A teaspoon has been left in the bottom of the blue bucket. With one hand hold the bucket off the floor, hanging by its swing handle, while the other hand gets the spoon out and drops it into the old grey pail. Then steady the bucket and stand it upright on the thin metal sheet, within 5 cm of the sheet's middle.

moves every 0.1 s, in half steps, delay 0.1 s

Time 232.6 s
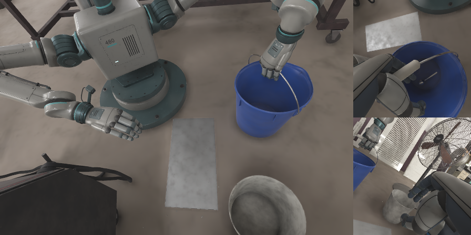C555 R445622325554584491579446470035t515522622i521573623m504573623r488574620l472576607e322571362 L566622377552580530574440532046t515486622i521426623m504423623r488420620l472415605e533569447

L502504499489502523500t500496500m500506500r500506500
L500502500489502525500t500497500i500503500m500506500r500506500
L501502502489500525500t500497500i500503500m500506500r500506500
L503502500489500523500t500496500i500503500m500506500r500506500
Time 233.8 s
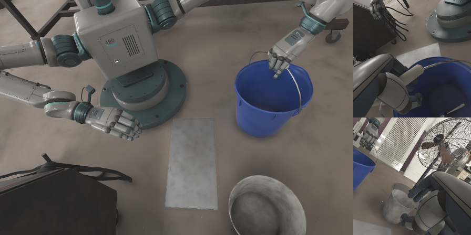C555 R445622325554584491579446470035t515522622i521573623m504573623r488574620l472576607e322571362 L566623376505600507592493539013t515470622i521438623m504446623r488443620l472411604e536577446

Lt500495500i500505499r500505500
Lt500495500i500505499
Lt500495500i500505499
Lt500495500i500505499
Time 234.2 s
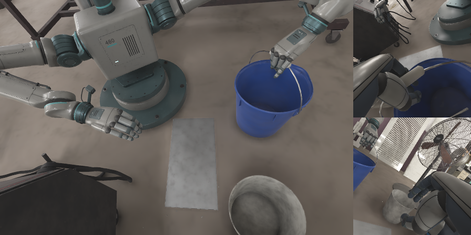C555 R445622325554584491579446470035t515522622i521573623m504573623r488574620l472576607e322571362 L566623376503600506592495539004t515465622i521443622m504449623r488448620l472411604e537578446

Lt500495500i500504499
Lt500495500
L500496500t500495500
L498492501t500496498i500502499m500501499
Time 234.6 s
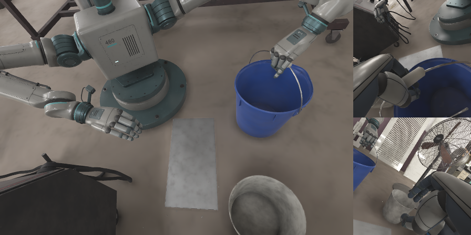C555 R445622325554584491579446470035t515522622i521573623m504573623r488574620l472576607e322571362 L566623376503600506592495539000t515460622i521447620m504449623r488449620l472411604e537578446

L497490500t501487494i499508497m500504498l500501500
L494488499t503477487i499513494m500507496
L489484498500498503500t504472483i498517492m501511495r500504500
R497500500 L482480498498498504500t505473484l500497499
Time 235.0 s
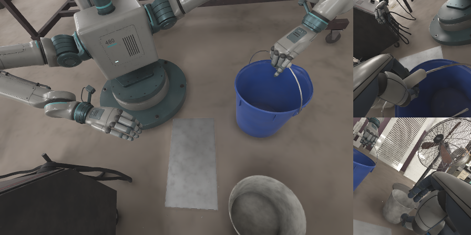C555 R445622325554584491579446470035t515522622i521573623m504573623r488574620l472576607e322571362 L565621376503600506592495539000t515457621i521448620m504451622r488449620l472412604e536577446

L473476497496498505500t505475486l500496499
R500500500 L466472497495496506500i497516492m502507497r501506497
L460470496495494506500i497517492
L452472495494494509500l500501500
